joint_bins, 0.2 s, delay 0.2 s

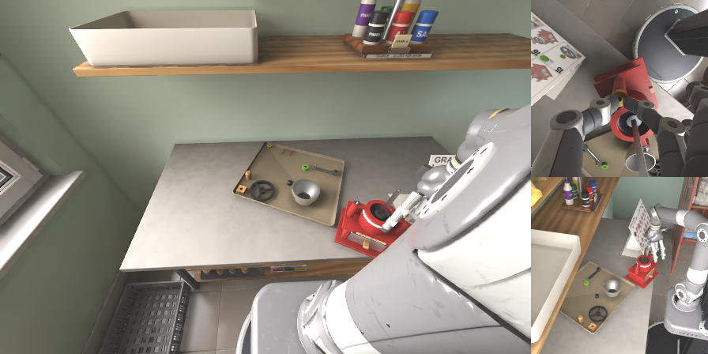R joints 44 -6 -7 118 -24 81 161, 298 -295 1023, 0 0 -100, -58 81 0, 5, tips 0 -13 176, 30 102 173, 0 16 178, -30 109 169. Torso joints 635. Base. Camera 19 153 1503, 68 -3 -73, -4 -100 0

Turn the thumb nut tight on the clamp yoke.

123 128 123 128 128 128 52 25 128 128 129 128 131 126 128 128 128 128 130 126 128 128 128 128
